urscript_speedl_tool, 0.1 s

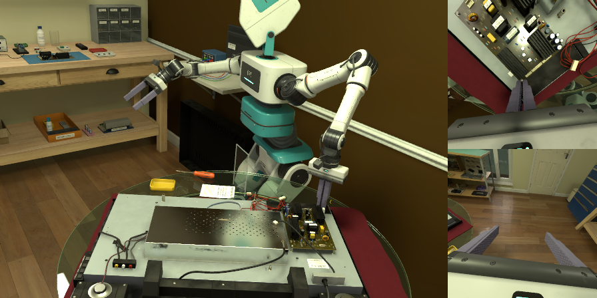R -379 622 1803, -72 57 -39, -47 0 88, 128. L 402 789 1280, 0 100 0, -83 0 55, 5. Base. Camera 888, 3 42 91, 100 -6 0

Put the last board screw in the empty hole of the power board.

speedl(in_tool([0.000, 0.000, 0.000, 0.00, 0.00, 0.00]), a=5) # right
rq_move(0) # right
speedl(in_tool([0.000, 0.000, 0.010, 0.00, 0.00, 0.00]), a=5) # left
rq_move(255) # left
set_base([0.000, 0.000, 0.00])
